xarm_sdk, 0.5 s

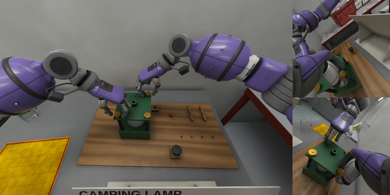R 528 -8 937, 0 0 -100, 0 100 0, 30, tips 15 24 125, 23 70 125, 6 68 126, -10 40 66. L 421 109 938, 0 1 -100, -3 100 1, 30, tips 15 -24 125, 24 -69 125, 6 -69 125, -10 -40 66. Base. Head 0 47. Camera 174 0 1287, 68 0 -73, 0 -100 0
right.set_servo_cartesian([528.3, -8.2, 936.9, 180.0, -0.1, 179.9])
right.set_gripper_position(268)
right.move_thumb(15.1, 24.0, 124.6)
right.move_index(23.4, 70.3, 125.2)
right.move_middle(6.3, 68.2, 125.7)
right.move_ring(-9.8, 40.4, 65.7)
left.set_servo_cartesian([421.5, 108.7, 937.5, 179.3, -0.2, -178.1])
left.set_gripper_position(267)
left.move_thumb(15.2, -23.8, 124.5)
left.move_index(23.9, -69.1, 125.4)
left.move_middle(6.0, -68.9, 125.4)
left.move_ring(-9.9, -40.1, 65.9)
base.move(0.0, 0.0, 0.0)
head.move(0.1, 47.0)

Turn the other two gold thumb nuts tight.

right.set_servo_cartesian([528.7, -8.1, 937.3, 179.8, 0.1, 227.4])
right.set_gripper_position(127)
right.move_thumb(16.1, 37.5, 121.5)
right.move_index(22.8, 63.9, 124.0)
right.move_middle(6.3, 61.7, 123.1)
right.move_ring(-9.8, 40.4, 63.5)
left.set_servo_cartesian([421.6, 107.8, 937.2, 179.8, 0.2, -117.1])
left.set_gripper_position(228)
left.move_thumb(15.4, -26.5, 124.4)
left.move_index(23.9, -66.9, 125.4)
left.move_middle(6.0, -66.7, 125.4)
left.move_ring(-9.9, -40.6, 66.2)
